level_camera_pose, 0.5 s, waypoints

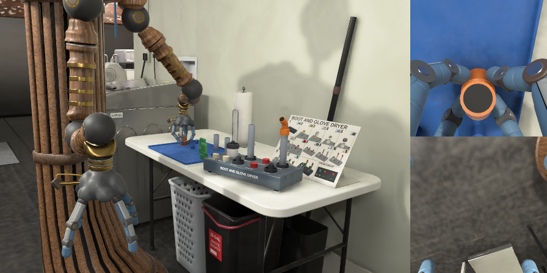R -259 454 902, 0 100 0, 58 0 82, 195, tips 0 -110 179, 109 0 179, 0 109 179, -109 0 179. L -130 518 2328, 0 100 0, -98 0 18, 34, tips 0 26 178, 27 0 177, 0 -27 178, -27 0 177. Base. Camera 547, 0 20 98, 100 -2 0
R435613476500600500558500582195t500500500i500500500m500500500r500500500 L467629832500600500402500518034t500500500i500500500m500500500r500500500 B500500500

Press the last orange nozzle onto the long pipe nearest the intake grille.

L468622832500600500402500518019t500476485i465500478m500536476r534500478
